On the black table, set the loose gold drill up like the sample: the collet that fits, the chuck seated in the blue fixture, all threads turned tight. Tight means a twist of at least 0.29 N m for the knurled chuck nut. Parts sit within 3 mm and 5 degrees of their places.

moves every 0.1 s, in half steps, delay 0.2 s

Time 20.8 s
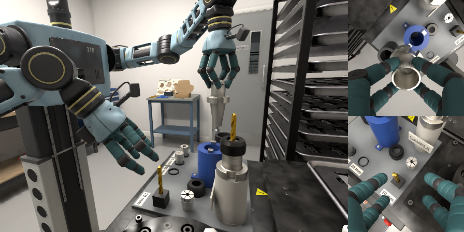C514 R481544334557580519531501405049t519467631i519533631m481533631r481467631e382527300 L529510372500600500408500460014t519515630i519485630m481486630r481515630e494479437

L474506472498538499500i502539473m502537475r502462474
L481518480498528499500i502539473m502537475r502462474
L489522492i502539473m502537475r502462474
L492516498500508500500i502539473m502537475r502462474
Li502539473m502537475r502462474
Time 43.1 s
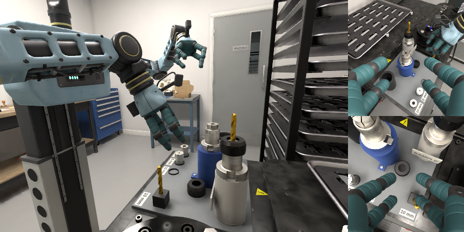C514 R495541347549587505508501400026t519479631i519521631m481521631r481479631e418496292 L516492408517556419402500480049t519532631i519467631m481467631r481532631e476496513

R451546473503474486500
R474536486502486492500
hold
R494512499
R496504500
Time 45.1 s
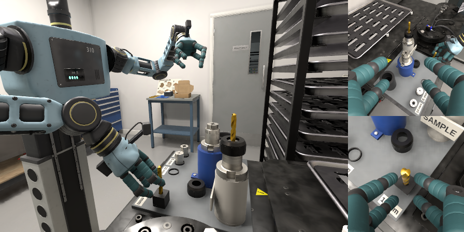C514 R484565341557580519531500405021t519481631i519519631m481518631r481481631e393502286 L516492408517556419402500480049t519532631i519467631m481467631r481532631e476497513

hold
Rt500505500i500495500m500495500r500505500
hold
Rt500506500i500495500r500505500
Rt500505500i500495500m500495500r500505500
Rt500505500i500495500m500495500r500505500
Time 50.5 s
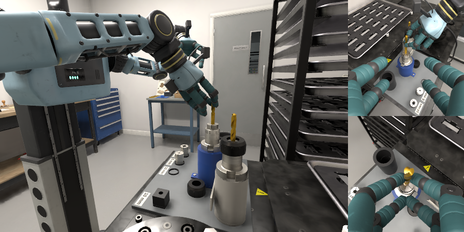C514 R520525363556580522536500407003t519493631i519512631m481506630r481495630e433494301 L516492408517556419402500480049t519532631i519467631m481467631r481532631e476496513

R498514499
R498514499
R496514500
R496514500
R496514500
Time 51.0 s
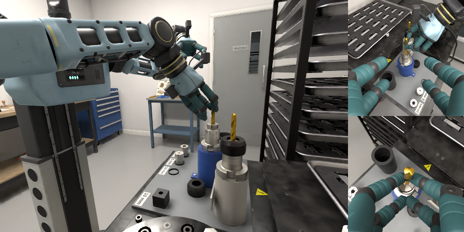C514 R520528363556580522536500407003t519493631i519512631m481506630r481495630e432495301 L516492408517556419402500480049t519532631i519467631m481467631r481532631e476496513

R498514499
R498514499
R498514499
R496514498
R496514498
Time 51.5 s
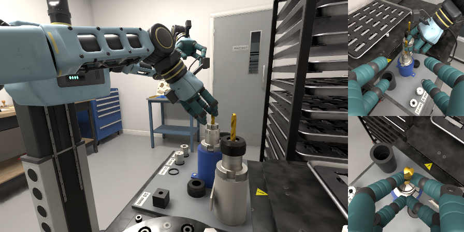C514 R520531363556580522536500407003t519493631i519512631m481506630r481495630e432496301 L516492408517556419402500480049t519532631i519467631m481467631r481532631e476496513

R496512498
hold
R498498499
R498498499
hold
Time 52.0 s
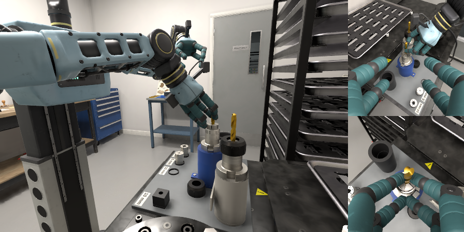C514 R520533363557580522536500407003t519493631i519512631m481506630r481495630e432497301 L516492408517556419402500480049t519532631i519467631m481467631r481532631e476496513

hold
hold
hold
Rt499513494m500482490r500518490
Rt500506498i500488496m500491496r500509496
Rt500499500i500501500m500501500r500499500
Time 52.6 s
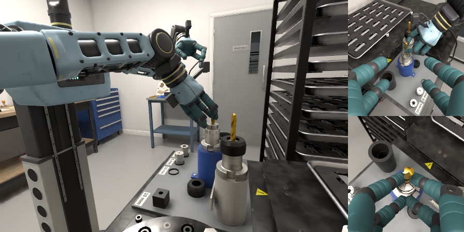C514 R520533363556580522536500407003t519493631i519512631m481506630r481495630e432497301 L516492408517556419402500480049t519532631i519467631m481467631r481532631e476496513

Rt500498500i500503500m500502500r500498500
R494498499t500496500i500504500m500504500r500496500
R485494494t500488499i500511499m500511500r500488500
R474490490499500502500t500478499i500520499m500522500r500477500
R458498477498504508500t500483500i500514500m500520501
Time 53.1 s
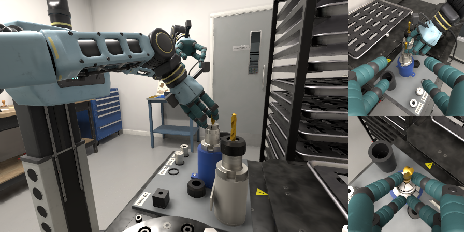C514 R520533363556580522536500407009t519489631i519515631m481508630r481492630e432497301 L516492408517556419402500480049t519532631i519467631m481467631r481532631e476496513

R448514467494508515500
R453546453493514526500r500494500
R462576449490520535500
R471598445489522542500
R475606445488524543500
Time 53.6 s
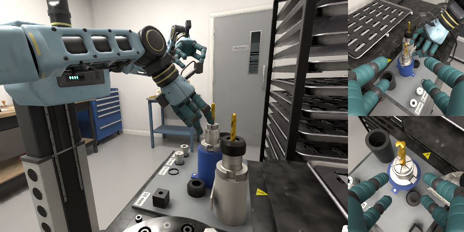C514 R513535359552583518533500406045t519469631i519531631m481530631r481470631e428496297 L516492408517556419402500480049t519532631i519467631m481467631r481532631e476496513

R479604452490520538500
R482594463493518530500
R486576476496512520500
R490556485
R495534493
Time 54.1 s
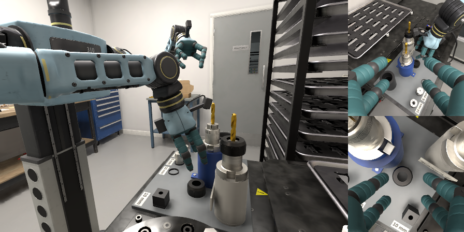C514 R508555349530595507520501402046t519469631i519531631m481531631r481469631e429500300 L516492408517556419402500480049t519532631i519467631m481467631r481532631e476496513

R496518498
hold
hold
hold
hold
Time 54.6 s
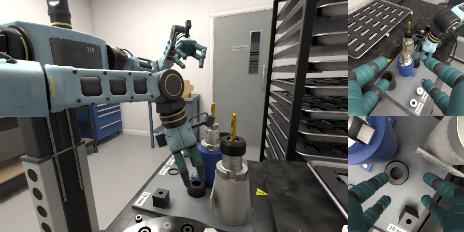C514 R507563347525597505517500401046t519469631i519531631m481531631r481469631e430503301 L516492408517556419402500480049t519532631i519467631m481467631r481532631e476496513

R496514498t500512500i500488500m500488500r500512500
R496532500
R496552500t500508500i500491500m500492500r500508500
R497566501t500505499i500492498m500492498r500507499
R496562500498500499500t500503500i500497500m500497500r500503500
R496552498t500505499i500493498m500492498r500507498
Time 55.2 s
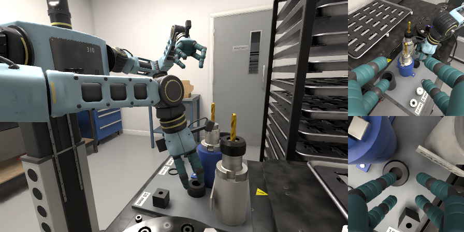C514 R507565347525597505516500401026t519479631i519522631m481521631r481479631e430504301 L516492408517556419402500480049t519532631i519467631m481467631r481532631e476496513

R496532500t499500500i500501500m500500501r500499500
R497516501500500500500i500501501r500499501
Ri500502501
hold
Rt501499501m500501500
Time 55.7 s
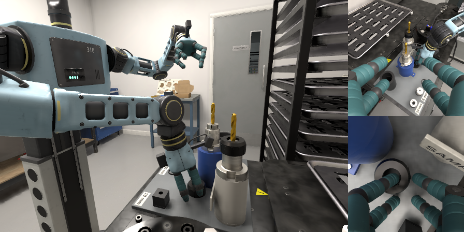C514 R507576347526597504516500401018t518483631i519517630m481516631r481483630e430508303 L516492408517556419402500480049t519532631i519467631m481467631r481532631e476496513

hold
Rt500504501i500495500m500494500r500506500
R498500499t500505500
Rt500506500i500495500m500494500r500506500
Rt500506500i500495500m500494500r500506500
Rt500501500i500500499m500494500r500506500
Rt500500499m500494500r500506500
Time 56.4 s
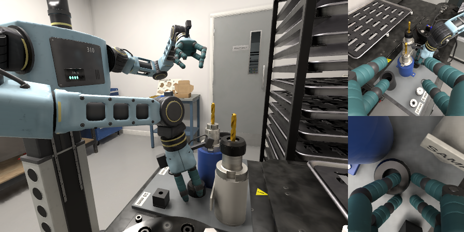C514 R507576347525597504516500401011t519487632i519514631m481512631r481487631e430508303 L516492408517556419402500480049t519532631i519467631m481467631r481532631e476496513

Rt500504498i500497499m500498499r500502499
Rt500510497i500489497m500492496r500508496
Rt500515494i500481492m500484491r500516491
Rt500517492i500475488m500479488r500520488
hold
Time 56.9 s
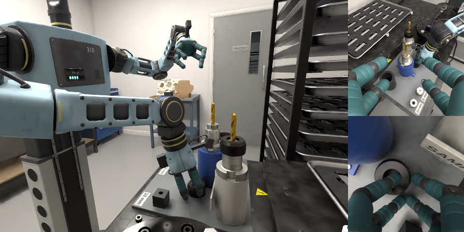C514 R507576347525597504516500401008t519489631i519514631m481506631r481493631e430508303 L516492408517556419402500480049t519532631i519467631m481467631r481532631e476496513

R496498498500498500500
Rt500515493i500476488m500481489
hold
R497498501
hold
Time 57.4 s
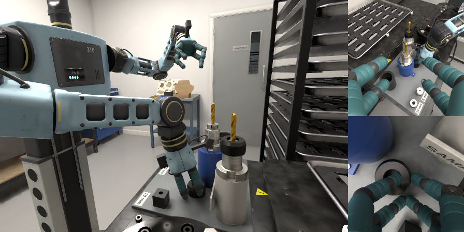C514 R507576347525597504517500401006t519490631i519513631m481505630r481495630e430508303 L516492408517556419402500480049t519532631i519467631m481467631r481532631e476496513

hold
hold
R497480501501502498500t500512495i500480491m500485492r500514492
R492464502t500507497i500488495m500493496r500507496
R470454513i500487495r500507497
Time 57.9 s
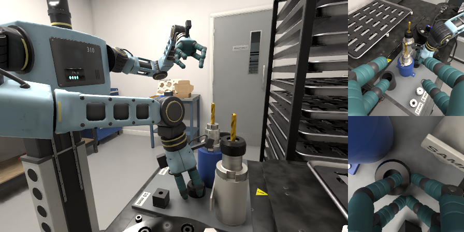C514 R507576347525597504517500401006t519490631i519513631m481505630r481494630e430508303 L516492408517556419402500480049t519532631i519467631m481467631r481532631e476496513

R443458528
R412474543t500509497m500491496r500509496
R394494551t500510496i500484494m500489495r500511495
R395514550t500512495i500482492m500487493r500513493
R411528542t500514494i500480491m500485492r500515492
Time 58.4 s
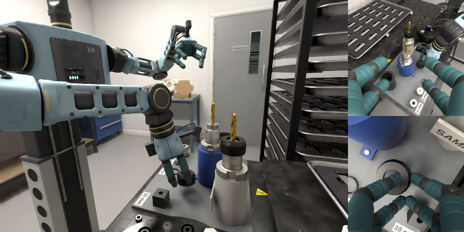C514 R500570350526596504516500401007t519489631i519513631m481506630r481494630e427506300 L516492408517556419402500480049t519532631i519467631m481467631r481532631e476496513

R441534529t500515493i500478489m500483490r500517491
R466532516t500516492i500477488m500481489r500519489
R483522506
R492512502
hold
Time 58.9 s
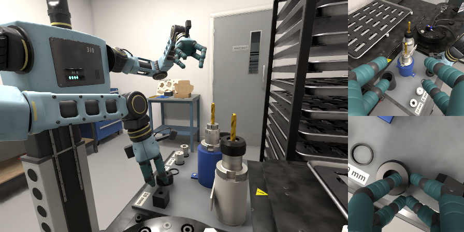C514 R485575358526596504516500401006t518490631i519512631m481505630r481494630e422509298 L516492408517556419402500480049t519532631i519467631m481467631r481532631e476497513

hold
hold
hold
hold
hold
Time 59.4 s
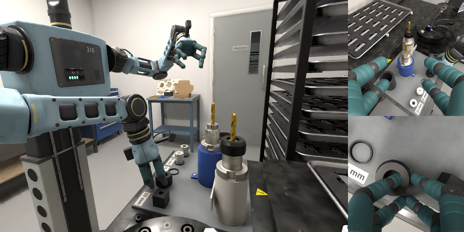C514 R485576358526597504516500401006t519490631i519513631m481505630r481494630e422510298 L516492408517556419402500480049t519532631i519467631m481467631r481532631e476496513

hold
R499500502
hold
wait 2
Rt500511495i500481491m500485492r500514492
Rt500504499i500493498m500495498r500505498
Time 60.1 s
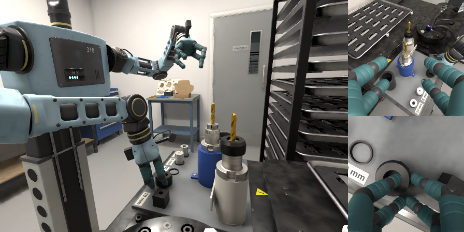C514 R485576358526597504516500401006t519490631i519513631m481505630r481494630e422510298 L516492408517556419402500480049t519532631i519467631m481467631r481532631e476496513

Rt500499500i500501500m500501500r500499500
R498498499t500497500i500503500m500503500r500497500
R498490499t500495500i500504500m500505500r500495500
R498478499t500493499i500506499m500509500r500492500
R498464499t500495500i500504500r500492501
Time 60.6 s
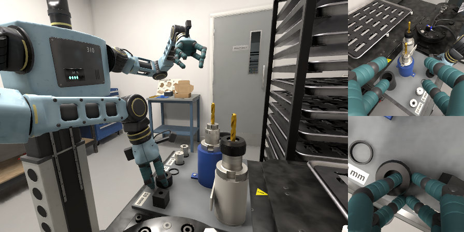C514 R485576358526597504516500401010t518489631i519515632m481507630r481493630e422510298 L516492408517556419402500480049t519532631i519467631m481467631r481532631e476496513

R497456501i500500499m500506501
R498458499i500498500m500504501
R496464498
Rr500499500
hold
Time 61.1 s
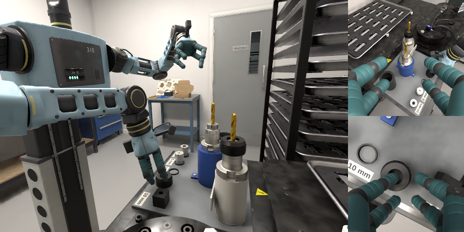C514 R485571358526596504516500401021t518482631i519519631m481516631r481484631e422508297 L516492408517556419402500480049t519532631i519467631m481467631r481532631e476496513

R498494499
hold
hold
hold
R502488505498506504500t500494500i500506500m500506500r500493500
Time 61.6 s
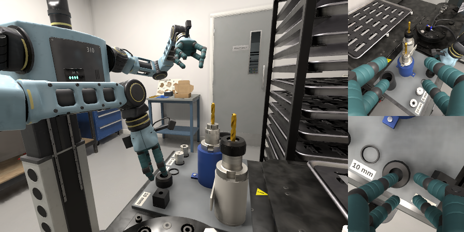C514 R485567358526597504516500401020t518482631i519518631m481517631r481483631e422506297 L516492408517556419402500480049t519532631i519467631m481467631r481532631e476497513

R506476510499516511500t500487500i500513500m500514500r500486500
R513460518498530520500
R518448526499542527500
R519448528501550532500
R518460526501550532500
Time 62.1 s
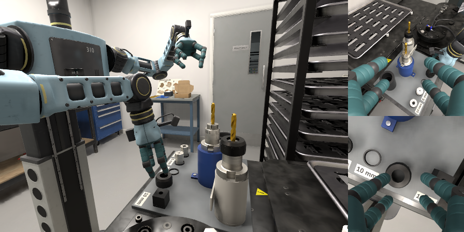C514 R486564359520598502507500400042t518470631i519529631m481529631r481471631e425506299 L516492408517556419402500480049t519532631i519467631m481467631r481532631e476496513

R513484518502542526500
R506506510503532520500
R500514504
R497512501502510505500
hold
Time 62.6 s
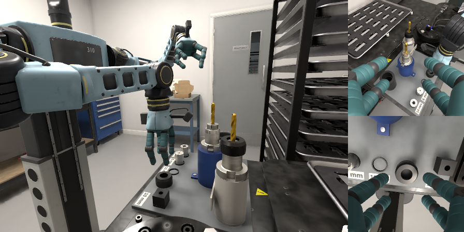C514 R489559364501600499478500402045t518469631i519531631m481531631r481469631e436505307 L516492408517556419402500480049t519532631i519467631m481467631r481532631e476496513

hold
hold
hold
R496510498
R497522496
R496544495
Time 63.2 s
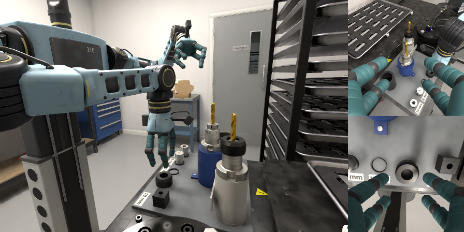C514 R489560364500600500475500403045t518469631i519531631m481531631r481469631e436506308 L516492408517556419402500480049t519532631i519467631m481467631r481532631e476496513

R496558495
R496564495
R496562498501500498500
R498552499
R497540501
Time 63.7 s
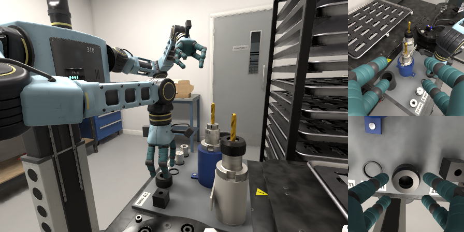C514 R489570363499600500475500403045t518469631i519531631m481531631r481469631e435509308 L516492408517556419402500480049t519532631i519467631m481467631r481532631e476496513

R498526499
R496512498
hold
hold
hold
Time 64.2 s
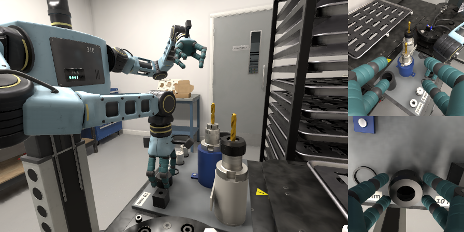C514 R489576363500600500475500403045t518469631i519531631m481531631r481469631e435512309 L516492408517556419402500480049t519532631i519467631m481467631r481532631e476496513

hold
Rt500505500i500495500m500495500r500505500
hold
Rt500505500i500494500m500495500
Rt500501500i500494500m500495500r500505500
Ri500499500m500495500r500505500
Rm500495500r500499500
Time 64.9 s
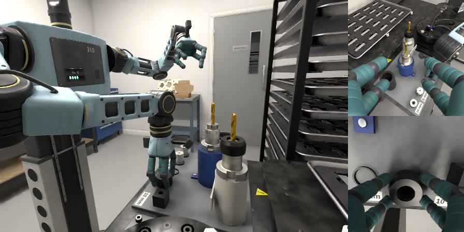C514 R489576363500600500475500403037t518473631i519527631m481527631r481473631e434512309 L516492408517556419402500480049t519532631i519467631m481467631r481532631e476496513

R497500501500498500500t500507498i500489497m500491498r500509498
Rt500518494i500473490m500476491r500525491
Rt500523492i500466485m500469486r500533486
Rm500470486
Ri500467484m500469485
Ri500466484r500531486
Rt499521492i500465483m500468484r500532485
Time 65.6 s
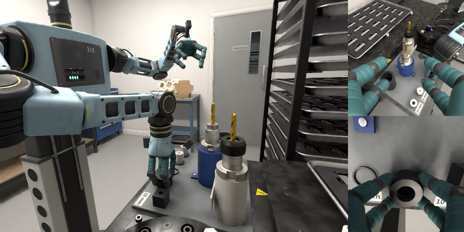C514 R489576363500600500476500403031t519476630i519524631m481522631r481477631e434512309 L516492408517556419402500480049t519532631i519467631m481467631r481532631e476496513

Rt499522492r500533484
R496496498i500464482m500467483
Rt499523491i500463482m500466483r500534483
Ri500463481m500466482r500535482
Rt499524490i500462480m500465481
R498498499m500464481r500536481
Ri500461479m500464480r500537480
Rt499525489i500460478m500463479
Rr500538479
R498490499t499526489i500459477m500461478r500539478
R498474499500502500500i500458476m500461477
R498448499
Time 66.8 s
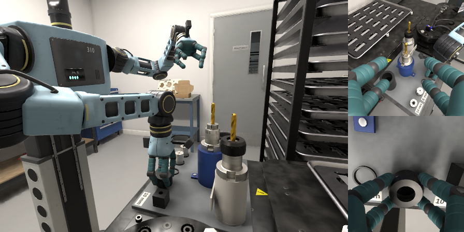C514 R489576363500600500476500403030t519477630i519524631m481522631r481478630e434512309 L516492408517556419402500480049t519532631i519467631m481467631r481532631e476496513

R496418498
R496392498
R496372498
R500360500500498500500
R504356500500496500500
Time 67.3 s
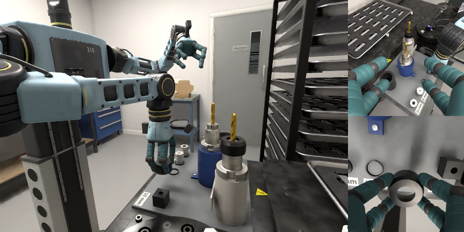C514 R489563363500600500475500403030t519477630i519523631m481522631r481478630e435508308 L516492408517556419402500480049t519532631i519467631m481467631r481532631e476496513

R522360501500486500500
R549372502499470502500i501458476m501461477r501540477
R576384503499456502500e551420544
R595396506500444500500e555416558
R605400508500440500500e555416571 Le501504498
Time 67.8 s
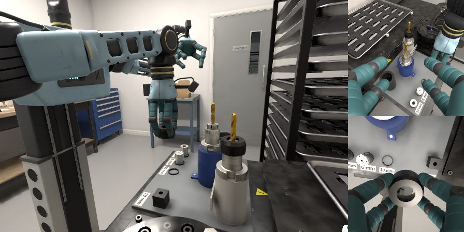C514 R493537363500600500484500401030t519477630i519523631m481522631r481478630e440496308 L516492408517556419402500480049t519532631i519467631m481467631r481532631e476496513

R608404507501436498500
R606408506499438497500
R602418506499440497500
R582442504499450497500
R556478501499464497500
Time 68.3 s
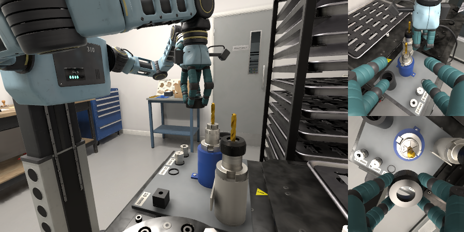C514 R514518364499600500524501403030t519477630i519523631m481522631r481478630e450481322 L516492408517556419402500480049t519532631i519467631m481467631r481532631e476497513

R532502499500478496500
hold
hold
hold
Ri501458476m501460476r501540477
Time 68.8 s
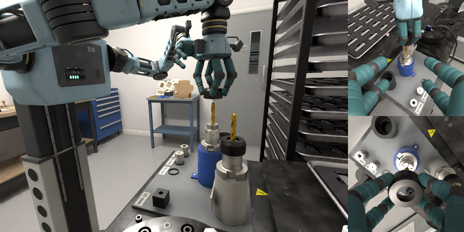C514 R525514365500600501544501410030t519477630i519523631m481522631r481478630e455475336 L516492408517556419402500480049t519532631i519467631m481467631r481532631e476497513

R496500500i501458476m501460476r501540477
Ri501458476m501461476r501540477
R495504497500492500500i501458476m501461476r501540477
R494512499500476500500i501458476m501461477r501540477
R494524499500452500500i501458476m501461477r501540477
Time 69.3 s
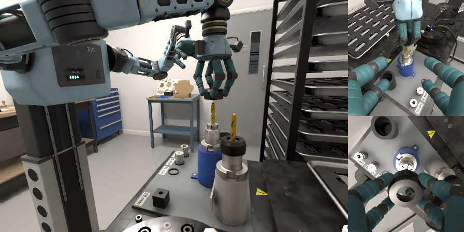C514 R525515365500600500544500410030t519477630i519523631m481522630r481478630e455476336 L516492408517556419402500480049t519532631i519467631m481467631r481532631e476497513

R494536499498424499500i501458476m501461477r501540477
R494548499498402499500i501458476m501461477r501540477
R496556498500388500500i501458476m501461477r501540477
R496560498500382500500i501458476m501461477r501540477
R496560498500380500500i501458476m501461477r501540477
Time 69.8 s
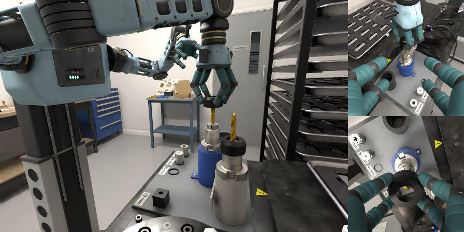C514 R524521365500600500577500436030t519477630i519523631m481522630r481478630e455478334 L516492408517556419402500480049t519532631i519467631m481467631r481532631e476497513

R494554499500390500500i502458476m502461477r502540477
R496546500500408500500i502458476m502461477r502540477
R496538500500430500500i502458476m502461477r502540477
R496532498500448500500i502458476m502461477r502540477
R496524498500464500500i502458476m502461477r502540477
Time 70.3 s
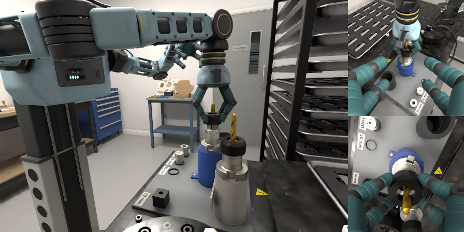C514 R524532365500600500600500504030t519477630i519523631m481522630r481478630e455483333 L516492408517556419402500480049t519532631i519467631m481467631r481532631e476497513

Ri502458476m502461477r502540477
Ri502458476m502461477r502540477
Rt498525490i502459476m502461477r502540477
Ri502459476m502461476r502540476
Ri502458476m502460476r502540476
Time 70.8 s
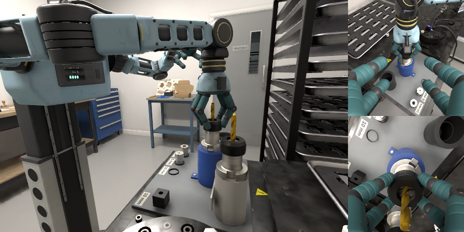C514 R525536365500600500597500524030t520477630i519523631m481522630r481478630e455485333 L516492408517556419402500480049t519532631i519467631m481467631r481532631e476497513

Ri502459476m502460476r502540476
R496502500500526500500i502459476m502460476r502540476
R496502500500574500500i502459476m502461476r502540476
R496502500500618500500i502459476m502460476r502540476
R496502500500646500500i502459476m502460476r502540476
R496502500500658500500i502459476m502460476r502540476
